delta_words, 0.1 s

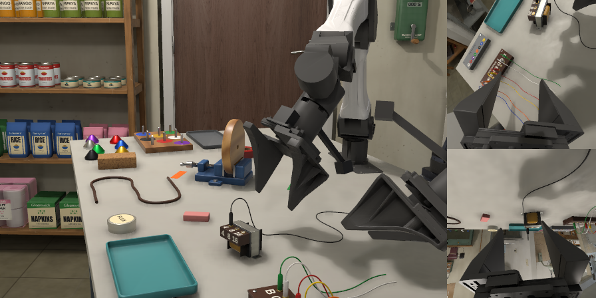R 88 267 774, -57 75 -34, 60 10 -79, 75. L 174 238 575, -65 75 11, 62 44 65, 75. Camera 335, 0 24 97, 100 0 0

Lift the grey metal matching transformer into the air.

R left 17 down 13 near 21 tipaway 0
